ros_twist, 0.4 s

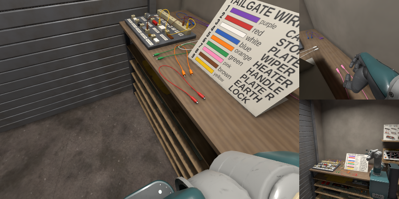R 272 -754 1005, 46 24 -85, 47 -88 1, 11, tips 17 28 106, 18 66 107, 6 43 74, -10 40 66, -21 40 60. Base. Head -25 52. Camera 118 -38 1262, 56 -26 -79, -42 -91 0

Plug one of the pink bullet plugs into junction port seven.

twist: {linear: {x: -0.001, y: -0.001, z: -0.072}, angular: {x: 0.00, y: 0.00, z: 0.00}}
gripper: {position: 0.012}
thumb: {thumb_x: 0.000, thumb_y: 0.000, thumb_z: 0.000}
index: {index_x: 0.000, index_y: 0.000, index_z: 0.000}
middle: {middle_x: 0.000, middle_y: 0.000, middle_z: 0.000}
ring: {ring_x: 0.000, ring_y: 0.000, ring_z: 0.000}
little: {little_x: 0.000, little_y: 0.000, little_z: 0.000}
cmd_vel: {linear: {x: 0.000, y: 0.000}, angular: {z: 0.000}}
head: {pan: 0.00, tilt: 0.00}
